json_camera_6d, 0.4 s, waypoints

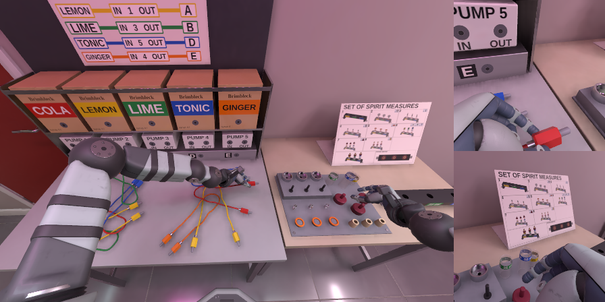R 410 132 518, -37 17 91, 82 -40 41, 16, tips 12 19 104, 13 60 106, 5 37 62, -8 34 56. L 87 130 674, 75 57 34, 2 49 -87, 6, tips 12 -26 104, 13 -51 105, 6 -37 56, -8 -34 50. Base. Head 0 45. Camera 648, 0 -71 -71
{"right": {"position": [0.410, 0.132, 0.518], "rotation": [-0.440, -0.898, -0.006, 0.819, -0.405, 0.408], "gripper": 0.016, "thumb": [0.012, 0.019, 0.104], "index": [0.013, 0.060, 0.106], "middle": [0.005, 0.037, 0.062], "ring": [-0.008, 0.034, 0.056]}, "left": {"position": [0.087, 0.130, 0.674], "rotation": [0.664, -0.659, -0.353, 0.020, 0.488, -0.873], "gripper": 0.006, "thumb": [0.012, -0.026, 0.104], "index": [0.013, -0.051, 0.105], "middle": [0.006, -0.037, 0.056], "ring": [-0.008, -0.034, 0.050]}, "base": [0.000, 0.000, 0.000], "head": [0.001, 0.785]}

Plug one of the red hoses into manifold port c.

{"right": {"position": [0.410, 0.132, 0.518], "rotation": [-0.441, -0.898, -0.006, 0.819, -0.405, 0.407], "gripper": 0.016, "thumb": [0.012, 0.019, 0.104], "index": [0.012, 0.059, 0.105], "middle": [0.005, 0.037, 0.063], "ring": [-0.009, 0.034, 0.056]}, "left": {"position": [0.068, 0.078, 0.615], "rotation": [0.532, -0.797, -0.287, 0.089, 0.390, -0.917], "gripper": 0.000, "thumb": [0.014, -0.040, 0.100], "index": [0.015, -0.038, 0.100], "middle": [0.006, -0.037, 0.054], "ring": [-0.008, -0.035, 0.048]}, "base": [0.000, 0.000, 0.000], "head": [0.001, 0.785]}
